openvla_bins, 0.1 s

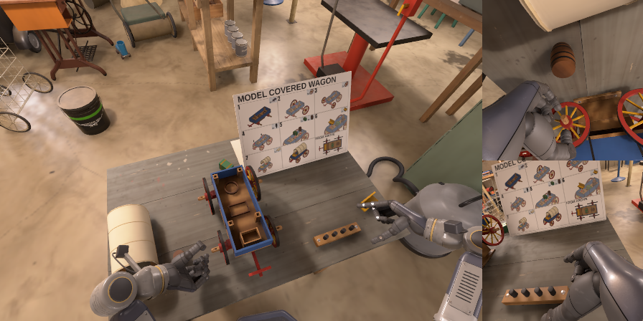R 370 178 692, -77 41 48, -7 -81 59, 64, tips 15 -8 124, 15 99 126, 7 43 75, -10 40 66, -22 39 59. L -87 238 629, 77 -46 44, -7 -75 -66, 20, tips 16 -22 107, 17 -71 108, 6 -43 74, -10 -40 66, -22 -39 60. Base. Camera 731, 2 -58 -81

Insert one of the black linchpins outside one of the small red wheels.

127 129 129 128 128 128 122 128 130 128 128 127 128 128 128 128 128 128 128 128 128 128 127 123 122 136 127 137 52 128 128 128 128 128 128 128 128 128 128 128 128 128 128 128 128 128 128
